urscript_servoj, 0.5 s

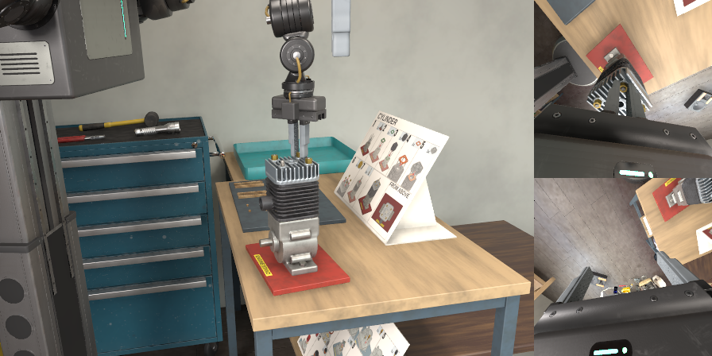R joints 128 25 -129 83 -74 36 141, 584 -294 497, 0 0 -100, 0 100 0, 110. L joints 101 6 -120 96 -61 8 62, 506 74 262, 0 0 -100, 89 -46 0, 12. Torso joints 916. Base. Camera 567 -980 518, -12 95 -29, 99 12 -4
servoj([2.2282, 0.4406, -2.2456, 1.4470, -1.2955, 0.6246, 2.4616]) # right
rq_move(0) # right
servoj([1.7571, 0.1091, -2.0931, 1.6720, -1.0562, 0.1372, 1.0748]) # left
rq_move(227) # left
set_torso([0.916])
set_base([0.000, 0.000, 0.0000])

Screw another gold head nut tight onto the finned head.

servoj([2.2268, 0.4370, -2.2477, 1.4400, -1.2957, 0.6275, 2.4577]) # right
servoj([1.8311, 0.0598, -2.2342, 1.6838, -0.9049, 0.1933, 0.1053]) # left
rq_move(236) # left
